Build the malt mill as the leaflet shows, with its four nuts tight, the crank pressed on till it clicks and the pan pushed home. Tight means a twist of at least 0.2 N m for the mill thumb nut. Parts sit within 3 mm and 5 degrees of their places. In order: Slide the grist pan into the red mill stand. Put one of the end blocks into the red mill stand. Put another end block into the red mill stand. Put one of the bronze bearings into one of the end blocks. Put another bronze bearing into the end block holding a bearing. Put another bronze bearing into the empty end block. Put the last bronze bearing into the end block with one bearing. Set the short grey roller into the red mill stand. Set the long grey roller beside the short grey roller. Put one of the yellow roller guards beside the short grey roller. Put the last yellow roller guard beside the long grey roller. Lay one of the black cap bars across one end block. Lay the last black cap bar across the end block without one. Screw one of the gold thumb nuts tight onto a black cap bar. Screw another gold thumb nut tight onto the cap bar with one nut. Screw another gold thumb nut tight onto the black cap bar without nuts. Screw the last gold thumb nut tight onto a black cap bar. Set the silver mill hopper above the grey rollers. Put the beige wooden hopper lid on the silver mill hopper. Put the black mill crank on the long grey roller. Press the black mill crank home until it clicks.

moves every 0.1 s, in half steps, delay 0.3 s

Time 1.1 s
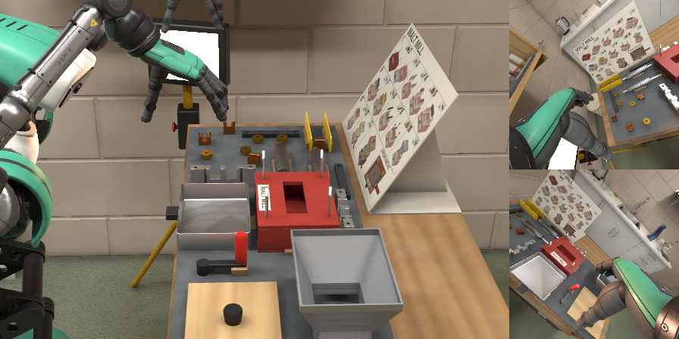C529 R471637542500600499598500522096t515488623i521606624m504606625r487607622l472604602e398638489 L465641666500600500402500478096t515512623i521394624m504394625r487393622l472396602e403655705

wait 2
R500502500 L500502500
Re498492494 Le494496504
hold
R500498500e491480490 L498498500e484486509
Re491480488 Le482486509
Re489472485 L500500500e479478511
Re491476484 Le481482511
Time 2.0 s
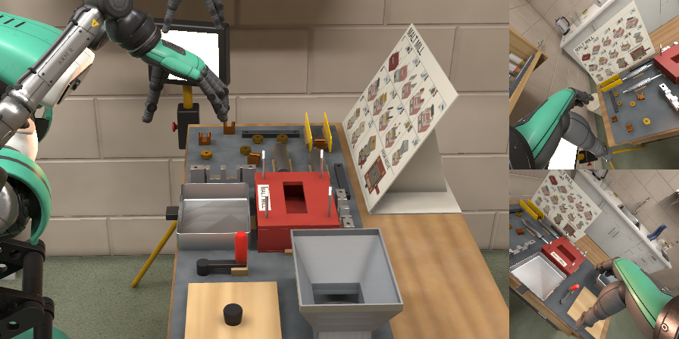C529 R471637543500600499598500522096t515488623i521606624m504606625r487607622l472604602e397637488 L465641666501600500402501478096t515512623i521394624m504394625r487393622l472396602e402654705

R500502500e489472485 Le478478509
Re487468485 Le476476509
R502502500e487464485 Le472472510
Re487462485 Le470468510
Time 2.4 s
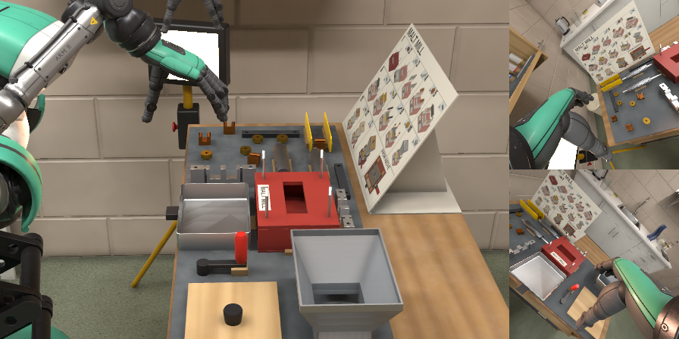C529 R471637543500600499598500522096t515488623i521606624m504606625r487607622l472604602e395632485 L465641666501600500402501478096t515512623i521394624m504394625r487393622l472396602e398650707

Re487462485 Le470468508
Re487460487 Le470468508
Re489460489 Le472468506
R500500500e489460489 Le472468506
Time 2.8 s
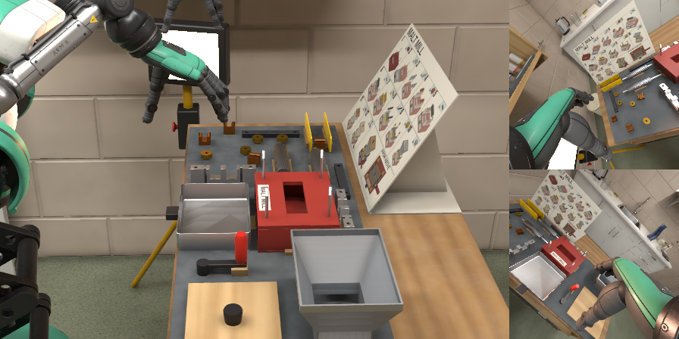C529 R471637543500600499598500522096t515488623i521606624m504606625r487607622l472604602e393625482 L465641666500600500402500478096t515512623i521394624m504394625r487393622l472396602e393645709

R500500498e489458491 Le472466504
Re489458491 Le474466503
Re492458492 L498500500e474466503
R500500500500502500500e492456492 Le476464501
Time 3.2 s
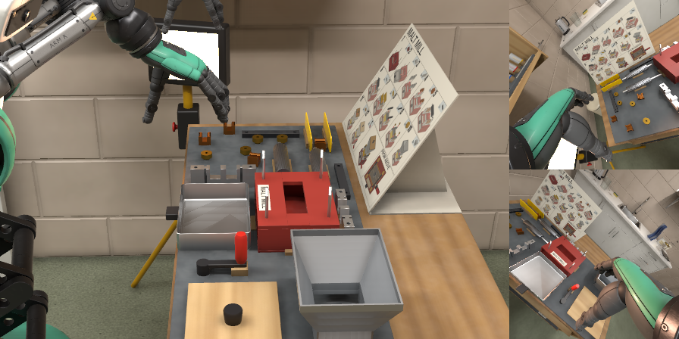C529 R471638543500600499597501522096t515488623i521606624m504606625r487607622l472604602e390616480 L465642666500600500402500478096t515512623i521394624m504394625r487393622l472396602e387638710

Re492454494 Le476462501
R500498500e492454494 Le478464499
Re492456494 L498500500e478464499
Re494458496 L498498500e480466499
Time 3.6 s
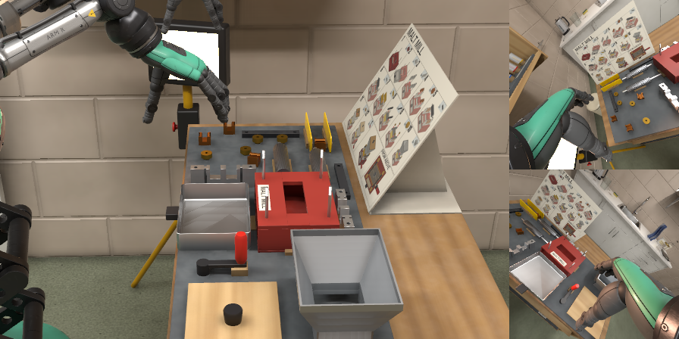C529 R471638542499600499598501522096t515488623i521606624m504606625r487607622l472604602e388607478 L465642666500600500402500478096t515512623i521394624m504394625r487393622l472396602e382631711

Re496464498 Le484470499
R502498500500500498500e496470498 Le488476499
Re496474498 Le490480499
Re498478498 L500498498e492484498
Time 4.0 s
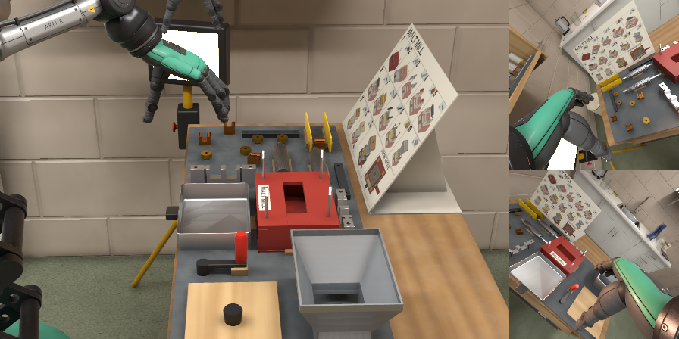C529 R470637542499600499598501522096t515488623i521606624m504606625r487607622l472604602e387598477 L464641666500600500402500478096t515512623i521394624m504394625r487393622l472396602e378623711

Le496488498
R498496500 L500496498
hold
R500496500
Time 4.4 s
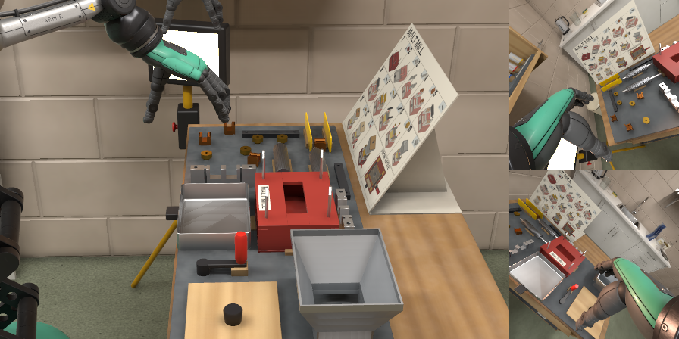C529 R471637543500600499598500522096t515488623i521606624m504606625r487607622l472604602e386592477 L465642666500600500402500478096t515512623i521394624m504394625r487393622l472396602e375619711

hold
L498496500
hold
hold
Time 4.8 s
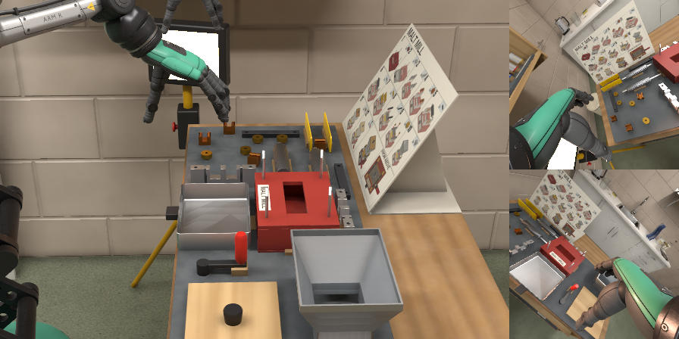C529 R471637543500600499598500522096t515488623i521606624m504606625r487607622l472604602e386591477 L465642666500600500402500478096t515512623i521394624m504394625r487393622l472396602e375618711

B501500500
B504498498
B510496495
B517493491
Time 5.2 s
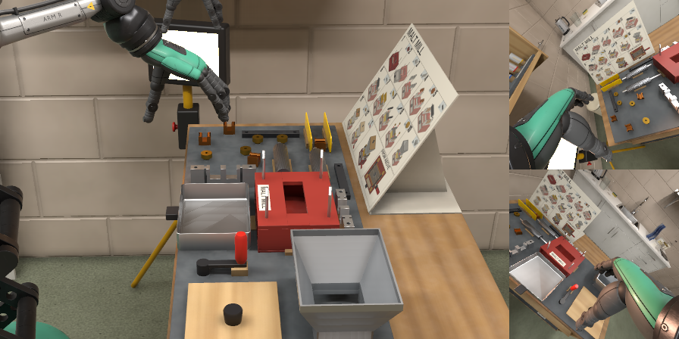C529 R471637542500600499598500522096t515488623i521606624m504606625r487607622l472604602e386591477 L464641666500600500402500478096t515512623i521394624m504394625r487393622l472396602e375618711

B523490488
B529487485
B534485483
B537484481
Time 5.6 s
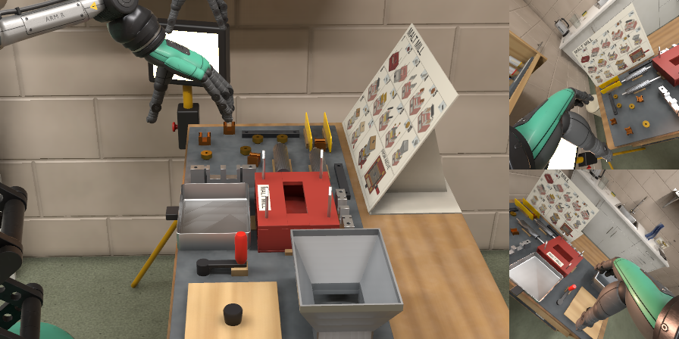C529 R473637540500600499598500520096t515488623i521606624m504606625r487607622l472604602e388591476 L469641664501600500402501479096t515512623i521394624m504394625r487393622l472396602e381618710

B539483480
B541482479
B542481478
B541482479
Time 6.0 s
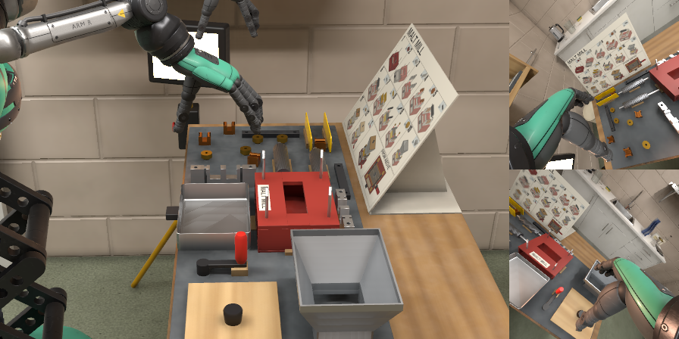C529 R486637531500600499599500516096t515488623i521606624m504606625r487607622l472604602e397591471 L487641655500600500401500484096t515512623i521394624m504394625r487393622l472396602e400618705

R500500498 B539483480
B535484482
B531486484
B526489486
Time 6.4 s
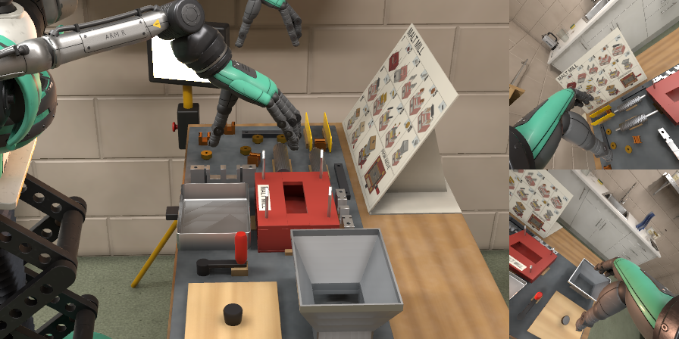C529 R500637518500600499600500510096t515488623i521606624m504606625r487607622l472604602e408591463 L509641642500600500400500490096t515512623i521394624m504394625r487393622l472396602e425618697

B521492489
B514494493
B507497497
hold
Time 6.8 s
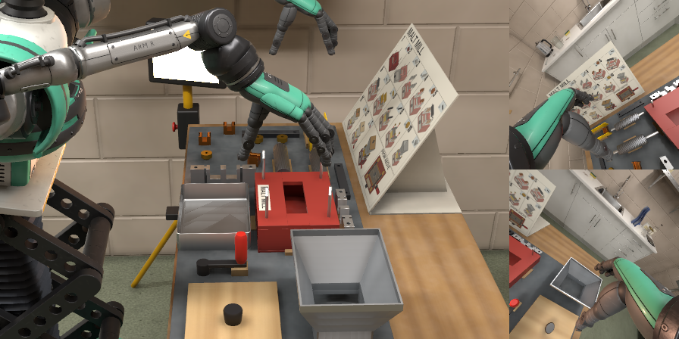C529 R510637507500600500600500505096t515488623i521606624m504606625r487607622l472604602e416591457 L525641631500600500400500495096t515512623i521394624m504394625r487393622l472396602e444618690

hold
hold
hold
hold
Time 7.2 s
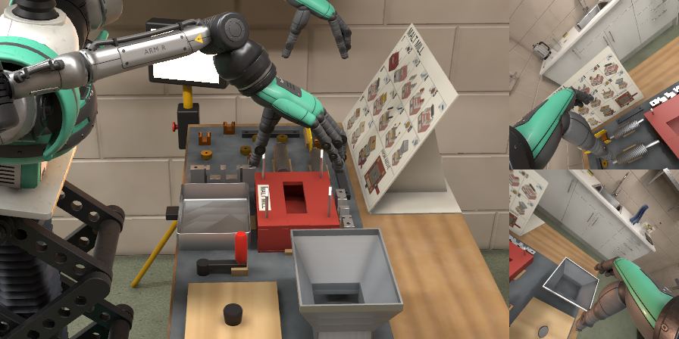C529 R513637505500600500600500504096t515488623i521606624m504606625r487607622l472604602e418591456 L530641627500600500400500496096t515512623i521394624m504394625r487393622l472396602e450618687

hold
hold
hold
E506512
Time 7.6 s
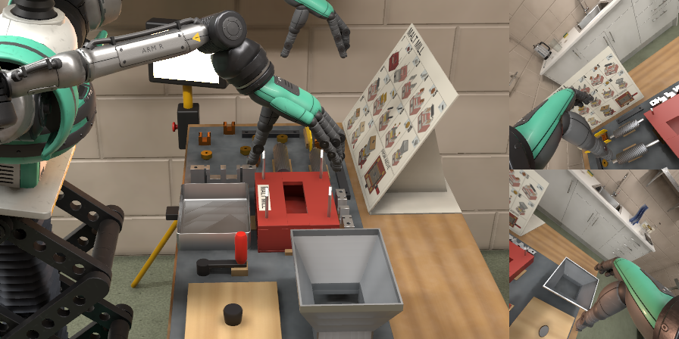C529 R513637505500600499600500504096t515488623i521606624m504606625r487607622l472604602e418591456 L530641628500600500400500496096t515512623i521394624m504394625r487393622l472396602e450618687

E518538
E535572
E549601
E555615
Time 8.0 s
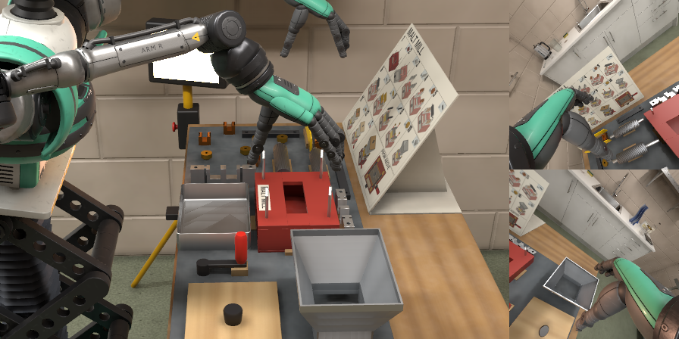C529 R513637505500600499600500504096t515488623i521606624m504606625r487607622l472604602e418591456 L529641628500600500400500496096t515512623i521394624m504394625r487393622l472396602e449618688

E552608
E539583
hold
hold
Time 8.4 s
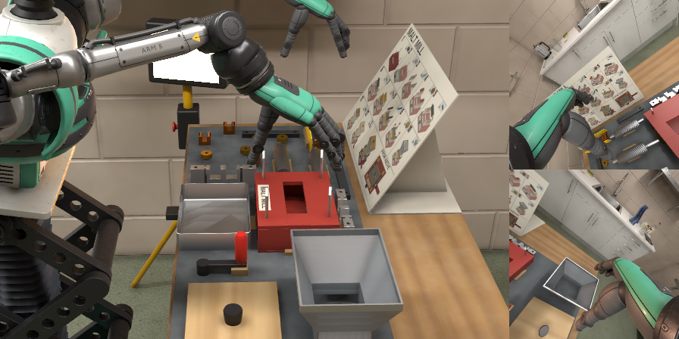C529 R513637505500600499600500504096t515488623i521606624m504606625r487607622l472604602e418591456 L529641628500600500400500496096t515512623i521394624m504394625r487393622l472396602e449618688

hold
hold
hold
hold
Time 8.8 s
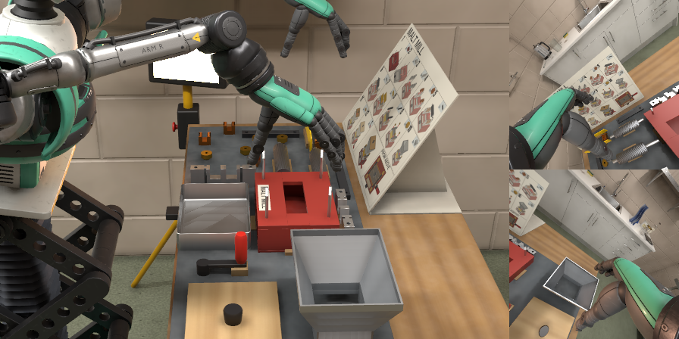C529 R513637505500600499600500504096t515488623i521606624m504606625r487607622l472604602e418591456 L529641628500600500400500496096t515512623i521394624m504394625r487393622l472396602e449618688

hold
R507510509 L500510504
R517522519 L497524510
R532544534 L497550520
R543562545 L496568526
R548578553 L496578530
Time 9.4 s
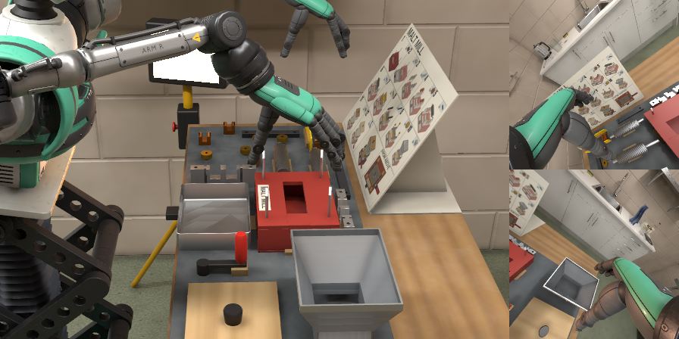C529 R513638505500600500600500504096t515488623i521606624m504606625r487607622l472604602e419591456 L529642628501600500400501496096t515512623i521394624m504394625r487393622l472396602e449618688

R550582554 L496574528
R550580554 L495558522
R547574551e575504545 L497536514
R535556540e558520526 L497518508
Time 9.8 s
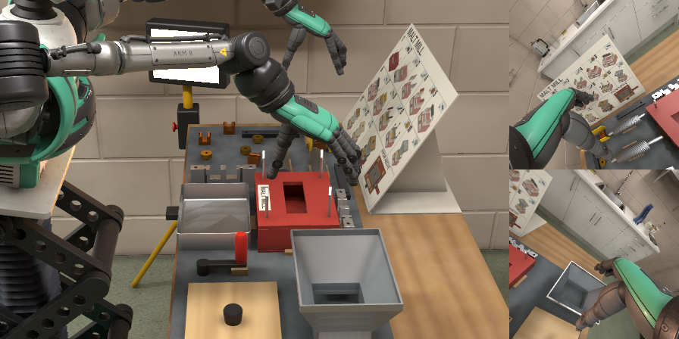C529 R521649513499600499600501504096t515488623i521606624m504606625r487607622l472604602e429584463 L529654633500600500400500496096t515512623i521394624m504394625r487393622l472396602e445623691

R524534526e537520513 L500506502500500502500
R513514513
R504504504502500498500
L498498500
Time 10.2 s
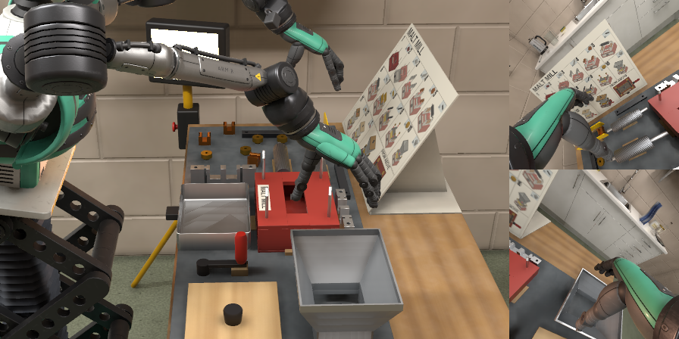C529 R531664523499600499600501504096t515488623i521606624m504606625r487607622l472604602e445584472 L528663636500600500400500496096t515512623i521394624m504394625r487393622l472396602e442626693

hold
hold
hold
hold
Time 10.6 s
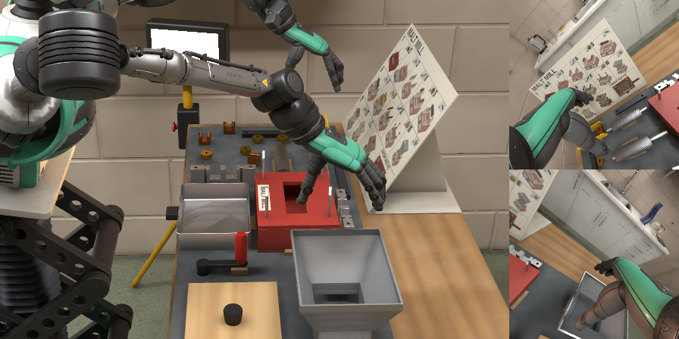C529 R533666524500600500600500504096t515488623i521606624m504606625r487607622l472604602e447585473 L528663636500600500400500496096t515512623i521394624m504394625r487393622l472396602e442626693

Li501500500r500508501l500501501
Li502500500m501500500r500538496l502520507
Li502500500m502500500r502563471l505552498
Lr502552450l507562471
Lr502525452l505540452
Lr501504474l502512464
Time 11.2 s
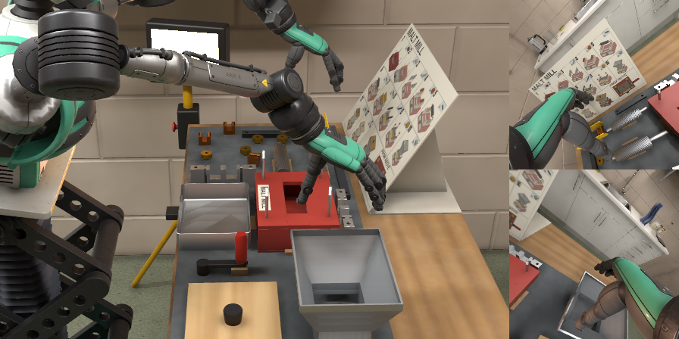C529 R533666524500600500600500504096t515488623i521606624m504606625r487607622l472604602e447585473 L528663636500600500400500496096t515512623i522395624m504394625r487408623l472401605e442626693

Ll500499483
hold
Lr500500499
Ri501500500r500492501l500499501
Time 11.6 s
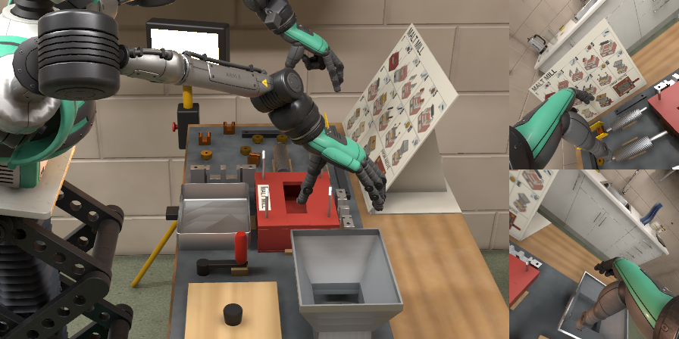C529 R533666524500600500600500504096t515488623i521606624m504606625r487607622l472604602e447585473 L528663636500600500400500496096t515512623i523394624m506394625r490460569l479462565e442626693

Ri502500500m501500500r500462496l502480507
Ri502500500m502500500r502437471l505448498
Rm502500500r502448450l507438471
Rr502475452l505460452
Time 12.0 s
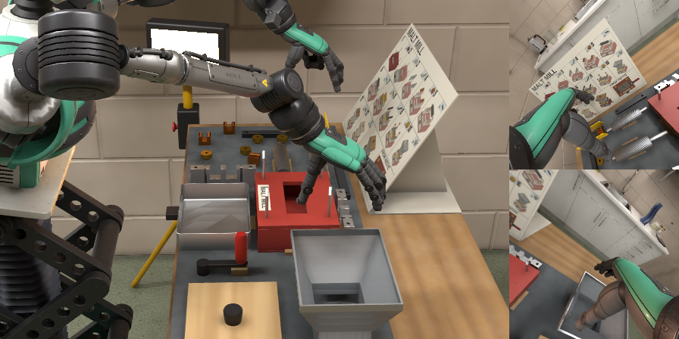C529 R533666524500600500600500504096t515488623i522606624m504606625r487601622l472603603e447585473 L528663636500600500400500496096t515512623i523394624m506394625r490460566l478461560e442626693

Rr501496474l502488464
Rl500501483
hold
R498500500500498500500t500505501i500491501m500494500r500500499 L498500500500502500500t500495501i501509501m500506500
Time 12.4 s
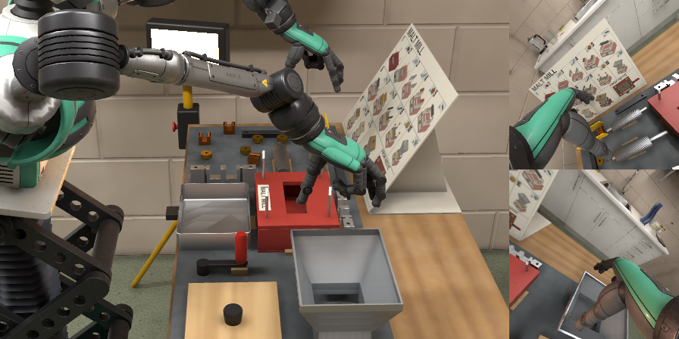C529 R533666524500600500600500504096t515488623i523606624m506606625r490540571l479537569e447585473 L528663636500600500400500496096t515512623i523394624m506394625r490460566l478461560e442626693

R496500502500494500500t500511501i500486501m500489500 L496500498500506500500t500489501i501514501m500511500
R492500503500488500500t500511501i501486500m500488500 L492500495500514500500t500489501i500514500m500512500
R485502507500480500500t500513500i501489500m500488500 L489502491500522500500t500487500i500511500m500512500
R481504509500474500500t500512500i500488500m500488500 L483504487500526500500t500488500i500512500m500512500
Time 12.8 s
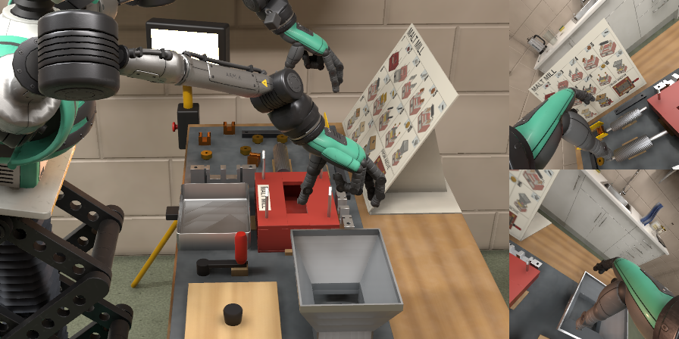C529 R532666524500600500600500505095t515491624i523599625m506603625r490540567l478539560e447586472 L528663636500600500400500497095t515509624i524401625m506397625r490460566l478461560e442626693

R477506512500470500500t500513500i500487500m500488500 L479506485498530500500t500487500i500513500m500512500
R473508514500468500500t500512500i500488500m500488500 L475508482498530500500t500488500i500512500m500512500
R469510516500468500500t500511500i500488500m500488500 L471510482500530500500t500489500i500512500m500512500e479496511
R467512516500470500500t500510500i500488500m500488500 L469512478500530500500t500490500i500512500m500512500
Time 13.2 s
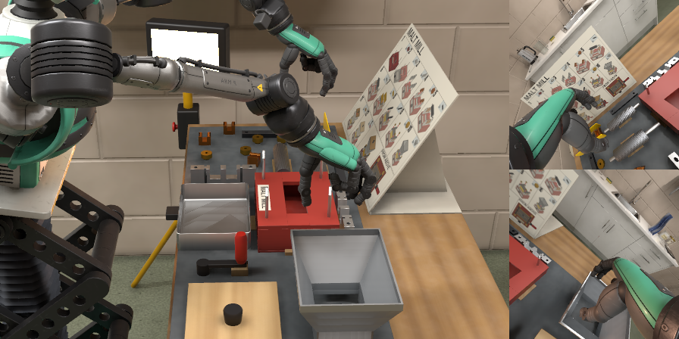C529 R530667526500600500598500520062t515507624i524582625m506587625r490540567l478539560e445587470 L525664634500600500401499513062t515493624i524418625m506414625r490460566l478461560e440627694

R465514518500470500500t500509500i500495500m500488500 L468514476498530500500t500491500i500505500m500512500
R461516519500470500500t500510500i500496500m500495500 L466516474498532500500t500490500i500504500m500505500
R460516521500470500500t500503500m500496500 L466518474500532500500t500497500m500504500
R458518521500470500500t500504500 L464518473500530500500t500496500
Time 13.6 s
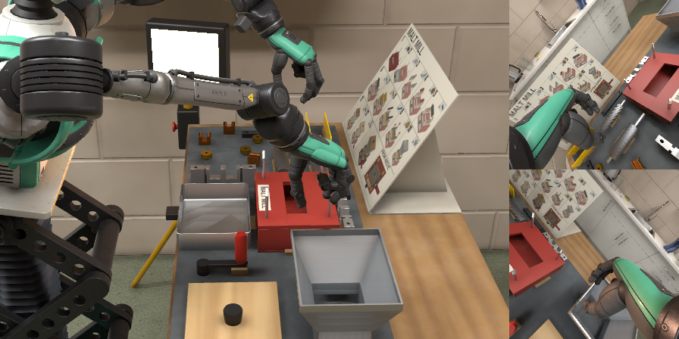C529 R523669530500600500591500541033t515521624i524567625m506571625r490540567l478539560e443590466 L520666630500600500406500534033t515479624i524433625m506429625r490460566l478461560e436626697

R458520523500470502500t500504499i500497499m500496499r500501499l500500499 L462520471500530500500t500496499i499503499m500504499r500500499l500500499
R458520521500470502500t500502500i500499500m500499500 L462520473498528500500t500498500i500501500m500501500
R456520521500470500500i500501500 L460522471498528500500i500499500
R456522521502472500500i500501500 L462520471500528500500i500499500
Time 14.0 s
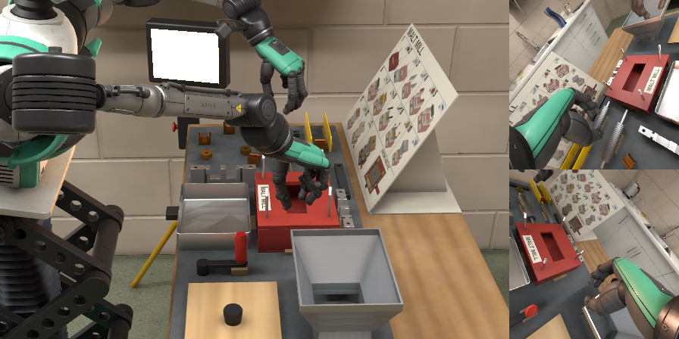C529 R515673534500600500580500559023t515527624i524565625m506566625r490540566l478539560e441594463 L512670625500600500416500554023t515473624i524435625m506435625r490460566l478461560e433628698

R456522523500472500500 L462522471500528502500
R458522523500472502500 L462522471500528502500
R458522523500472502500 L462524473500528500500
R458522521502472500500 L462522473500528500500
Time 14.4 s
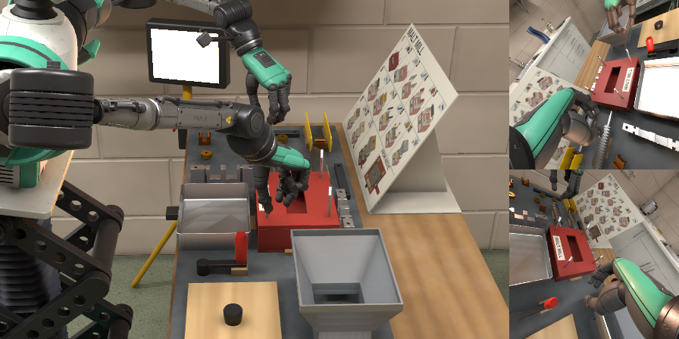C529 R507677539500600500566500575021t515528624i524565625m506565625r490541566l478539559e440597461 L504674619501600500428500570021t515472624i523435625m506435625r490460566l478461559e431629699

R458522521500472500500 L462522473498528500500
R458522521500472500500 L462524471498530502500
R458524523500470502500 L464524473500530500500
R460524521500470500500 L464524473500530500500
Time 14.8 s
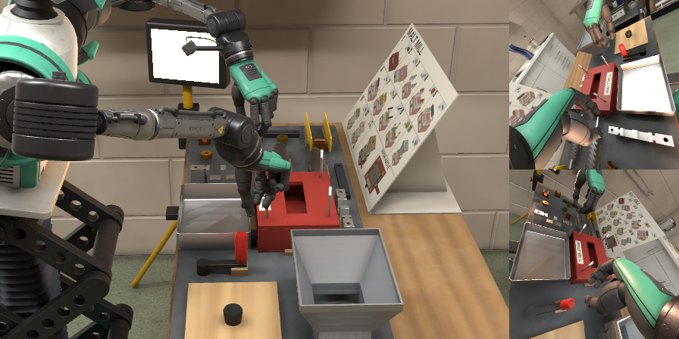C529 R498681544500600500550500587021t515528624i524564625m506565625r490541566l478539559e441600460 L496679614500600500444500583021t515472624i523436625m506435625r490460566l478461559e430630699

R460524521500470500500 L466522474500530500500e510502497
R463522519502470500500 L468522474500530500500
R465522520502468502500 L470522476500530500500
R469520518500468500500 L469522478500530502500
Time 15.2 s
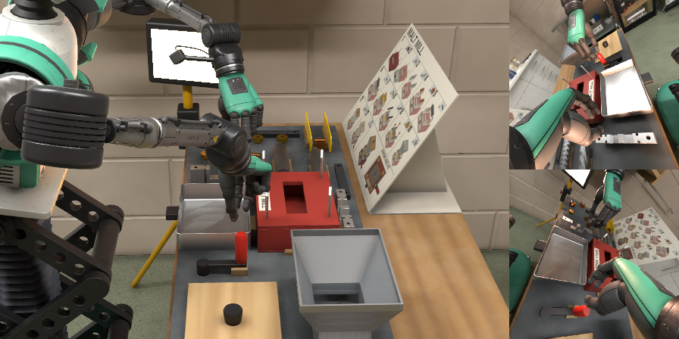C529 R490686549500600499531500595021t515528624i524564625m506565625r490541566l478539559e444603461 L488685608500600500462500593021t515472624i523436625m506435625r490460566l478461559e431632698

R469522516500470500500 L471522480498530502500
R471522514500474500500 L475522482498526500500
R475526512500480502500 L479526485500520500500
R483526509500488500500e517498513 L485524489500514500500
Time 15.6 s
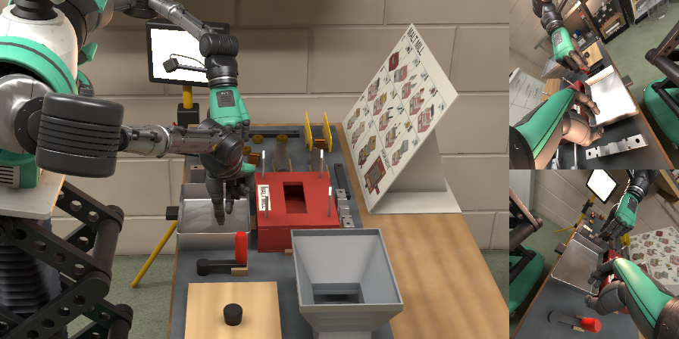C529 R483691553501600500509500600021t515528624i524564625m506565625r490541566l478539559e447606462 L482689603500600501483499599021t515472624i523436625m506435625r490460566l478461559e434634697

R492522505e513490513 L490522493
R496512502e509492513 L496514498
Re502496502
R500500500
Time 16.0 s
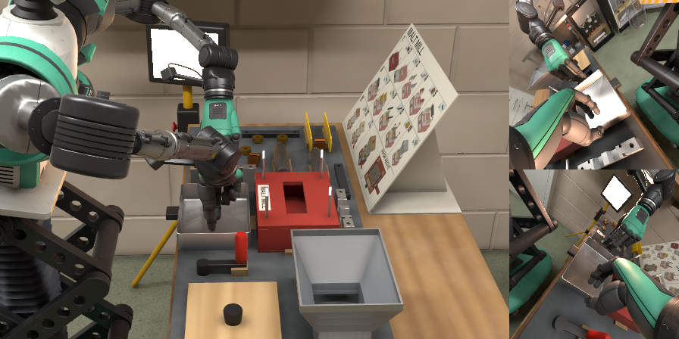C529 R479696555500600500497500600021t515528624i524564625m506565625r490541566l478539559e451608464 L478694601500600500496500600021t515472624i523436625m506435625r490460566l478461559e436636695

hold
hold
hold
R498504500 L498504502
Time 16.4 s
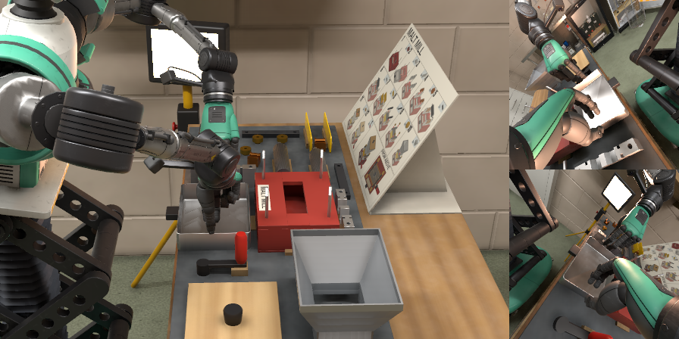C529 R478697555500600500497500600021t515528624i524564625m506565625r490541566l478539559e452606465 L478695601500600500496500600021t515472624i523436625m506435625r490460566l478461559e436637695

R498512498500500502500 L498512502
R496526498 L498526504
R498534498 L500536504
R498536500 L500540504
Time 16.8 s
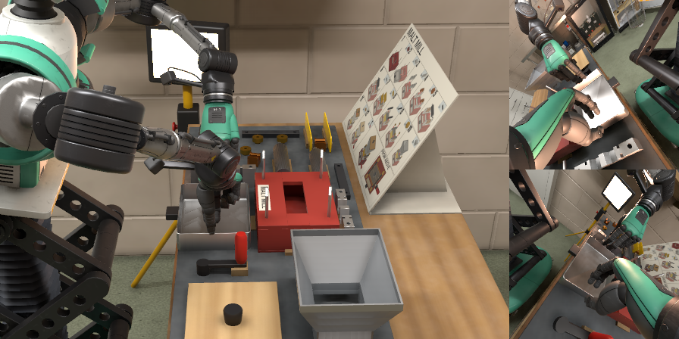C529 R478698555500600500497500600021t515528624i524564625m506565625r490541566l478539559e453607466 L478696601500600500496500600021t515472624i523436625m506435625r490460566l478461559e436637695

R500532500 L500534502
R500522500 L498522500
R500512498 L500512500
hold
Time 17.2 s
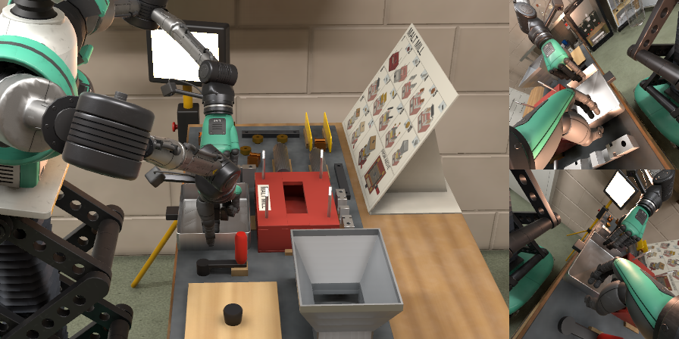C529 R478704555499600500497500600021t515528624i524564625m506565625r490541566l478539559e455609467 L478703602500600500497500600021t515472624i523436625m506435625r490460566l478461559e436639695

L500502500
hold
Rt500506500i500496500m500495500 Lt500494500i500504500m500505500
hold
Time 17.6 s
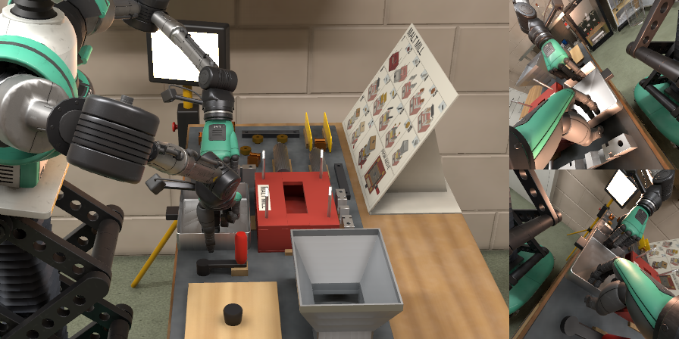C529 R478707555499600500497500600021t515528624i524564625m506565625r490541566l478539559e456610468 L478706601500600500497500600021t515472624i523436625m506435625r490460566l478461559e436640695

Rt500505500i500496501m500495500 Lt500495500i500504500m500505500
Rt500505500i500496500m500495500 Lt500495500i500504500m500505500
Rt500505500i500495500m500495500 Lt500495500i500504500m500505500
Rt500505500i500494500m500494500 Lt500495500i500504500m500505500
Rt500505500i500495500m500499500 Lt500495499i500504500m500501499
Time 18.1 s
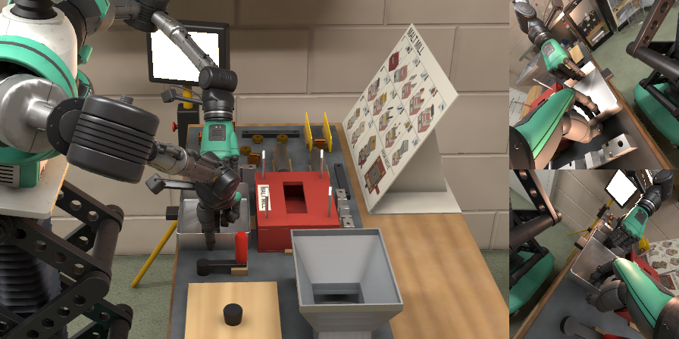C529 R478707555499600500497500600011t515534625i524560626m506559626r490541566l478539559e456610468 L478706601500600500496500600010t515466625i523440625m506441626r490460566l478461559e436640695

R498500500498500500500t500505500i500499500m500500499 Lt500495500i500504500
Rt501508497i499495498m500494497 Lt500497498i500501499m500504498
Rt502521490i497488495m499487494r500500498l501501498 Lt502484493i498508496m500511495r500499498l501499498
Rt504532481i495481491m499481490r500500497 Lt504471485i497515493m499517492r500500497
